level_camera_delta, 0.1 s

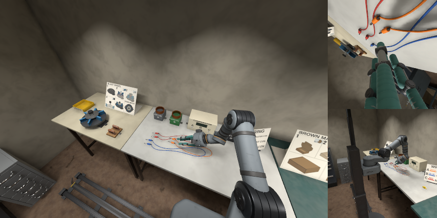R 130 753 505, -75 58 33, 54 81 -21, 30. Base. Camera 842, 0 64 77, 100 0 0

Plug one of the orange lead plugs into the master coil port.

R504503494498498502500
